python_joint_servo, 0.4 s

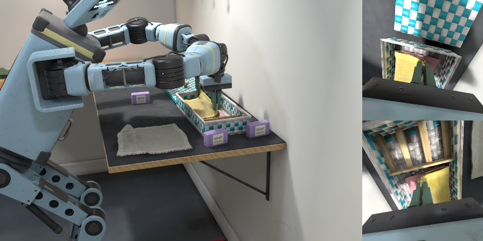R joints 126 21 -91 71 92 -90 -41, 621 -126 69, 0 0 -100, -100 -2 0, 4. L joints 135 15 -107 68 -75 82 -38, 620 91 69, 0 0 -100, 100 2 0, 7. Torso joints 306. Base. Camera 134 -1670 590, 21 92 -33, 97 -23 -4
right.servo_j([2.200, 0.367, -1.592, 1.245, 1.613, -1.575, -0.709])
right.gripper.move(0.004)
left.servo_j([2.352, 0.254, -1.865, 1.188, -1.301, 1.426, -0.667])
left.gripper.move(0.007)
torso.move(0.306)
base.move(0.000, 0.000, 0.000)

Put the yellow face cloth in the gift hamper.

right.servo_j([2.155, 0.313, -1.599, 1.118, 1.578, -1.536, -0.783])
right.gripper.move(0.000)
left.servo_j([2.291, 0.202, -1.872, 1.054, -1.322, 1.405, -0.741])
